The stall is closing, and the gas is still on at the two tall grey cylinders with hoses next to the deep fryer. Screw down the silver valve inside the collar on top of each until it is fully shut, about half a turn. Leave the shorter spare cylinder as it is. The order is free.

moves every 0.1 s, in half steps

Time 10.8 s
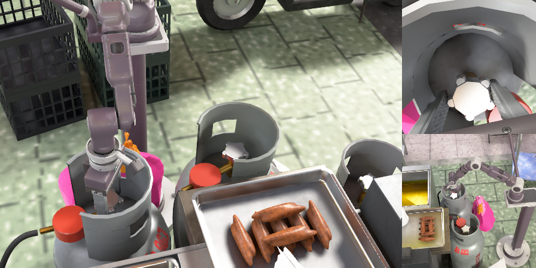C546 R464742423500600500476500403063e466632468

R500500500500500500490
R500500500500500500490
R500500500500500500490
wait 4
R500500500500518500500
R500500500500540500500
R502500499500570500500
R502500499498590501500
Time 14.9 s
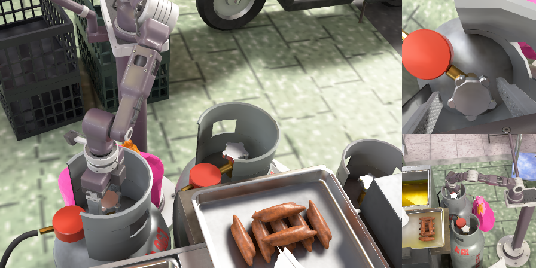C546 R463742421499600500529500596086e487642467

R498498501
R501488502
R501472502
R504444502
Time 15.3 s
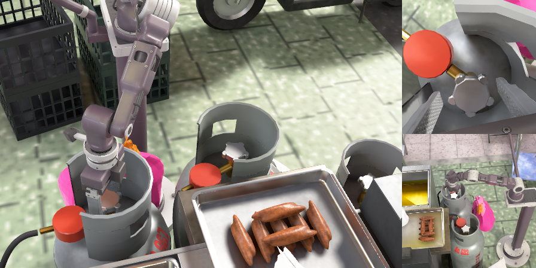C546 R463739422499600500529500596086e488640468

R504418502498500501500
R504398502493500500500
R502392503488500500500
R502388511481500500500
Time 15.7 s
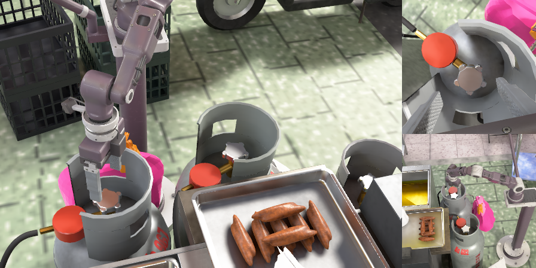C546 R463719422499600494529506595086e489627474

R501392521475500501524
R503398536472500501500
R503406547472498501500
R501418560477500500500
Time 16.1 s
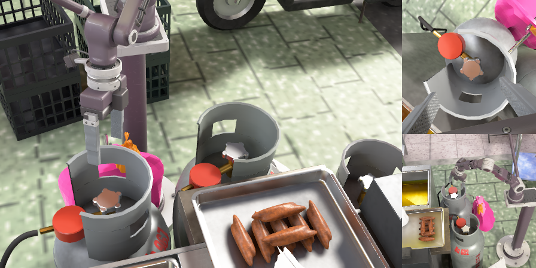C546 R464699430499597475529524593107e490608492

R502436564482500502500
R501458556491500501500
R501476539496500500500
hold
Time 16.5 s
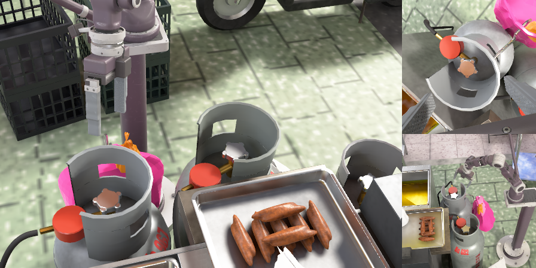C546 R464691439499595468529531591110e489597507

R501498506
hold
hold
hold
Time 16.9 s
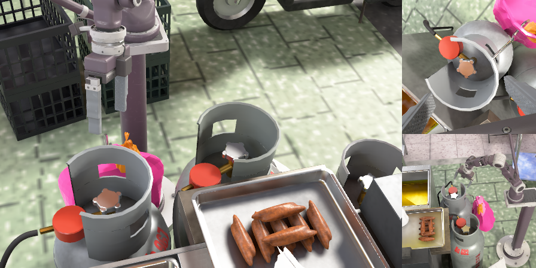C546 R464691440499595469529530591110e489597508

hold
hold
hold
hold
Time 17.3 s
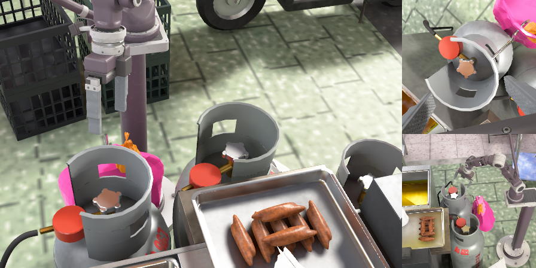C546 R464691440499595469529530591110e489597508

done
